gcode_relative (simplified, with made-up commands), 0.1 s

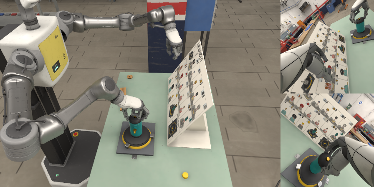R 579 -244 160, 2 1 -100, 98 18 3, 51, tips 13 15 134, 26 81 136, 6 83 135, -11 46 61. L 731 139 254, 0 0 -100, -54 84 0, 15, tips 16 -29 122, 18 -72 124, 7 -47 80, -11 -44 71. Base. Camera 729 -917 910, -13 74 -66, 99 14 -4

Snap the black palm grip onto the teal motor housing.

T1 G91 G1 X-0.2 Y0.2 Z-2.1 A0.0 B0.0 C0.0 S35.5
T2 G91 G1 X-0.3 Y0.3 Z0.1 A0.0 B0.0 C0.0 S14.4
